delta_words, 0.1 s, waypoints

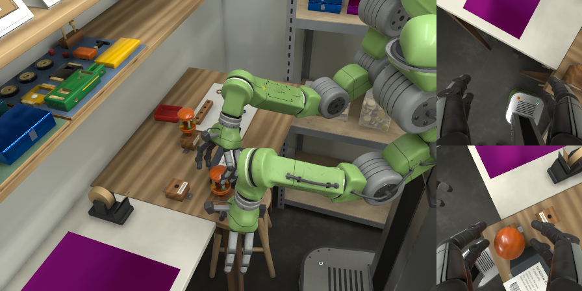R -63 818 807, -31 91 -29, -69 0 72, 75, tips 18 -45 146, 18 46 147, -18 45 147, -18 -45 147. L -22 828 577, -26 97 -2, -8 0 100, 126, tips 18 74 147, 18 -74 147, -18 -74 147, -18 74 147. Base. Camera 979, -4 66 75, 100 7 0

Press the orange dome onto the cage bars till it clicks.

R left 1 up 18 away 4 tipaway 0 open 1t500500500i500501500m500500500r500500500 L right 0 tipaway 0 B500500500
